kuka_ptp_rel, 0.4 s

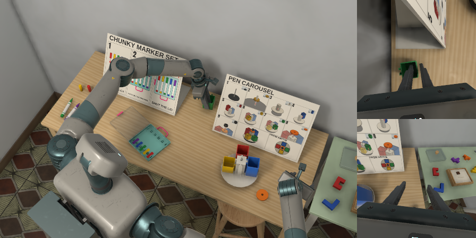R joints 58 71 -64 112 -129 60 47, 670 -448 134, 63 0 -78, 0 -100 0, 74. L joints 86 21 -107 61 -77 60 -30, 778 132 40, 10 -21 -97, -92 -39 0, 22. Torso joints 671. Base. Camera -187 -591 1775, 39 38 -84, 65 -76 -4

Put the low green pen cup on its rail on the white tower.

L: PTP_REL {A1 -0.05, A2 -0.18, A3 0.04, A4 -0.40, A5 0.13, A6 0.20, A7 -0.25}
L: GRIP(0.1)
